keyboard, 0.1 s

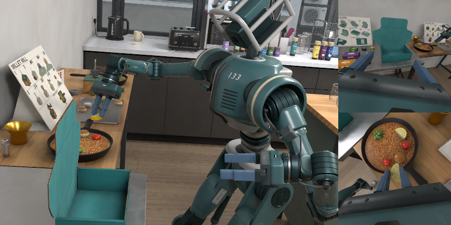R -231 513 1338, -24 85 -47, -89 0 46, 26. L 168 399 763, -96 17 21, 24 15 96, 110. Base. Camera 621, 3 34 94, 100 -8 0

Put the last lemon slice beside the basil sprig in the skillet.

R> d4 f1 s13 q4 x4
